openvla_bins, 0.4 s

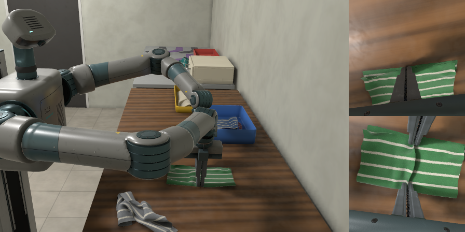R 93 239 1187, -2 89 46, 100 3 0, 3. L 95 193 1297, -3 99 15, 100 3 -1, 2. Base. Camera 676, 2 -93 -37

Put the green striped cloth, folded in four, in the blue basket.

129 106 119 126 130 128 2 129 107 119 128 128 128 0 128 128 128
